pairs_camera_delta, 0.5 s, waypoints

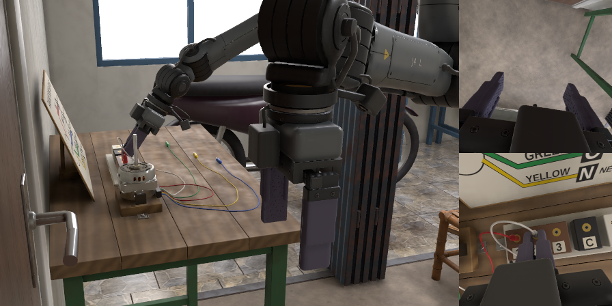R -256 -7 1333, -55 83 9, -32 -31 90, 8. L 65 81 544, -1 95 32, -29 -31 91, 94. Base. Camera 489, 1 -95 -32

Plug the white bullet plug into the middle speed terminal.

R: position x=+4 y=+15 z=+7 rotation rx=+0.4 ry=+0.0 rz=-0.6 grip=-8 | L: position x=+0 y=+0 z=+0 | base forward=+0 left=+0 turn_left=+0.1
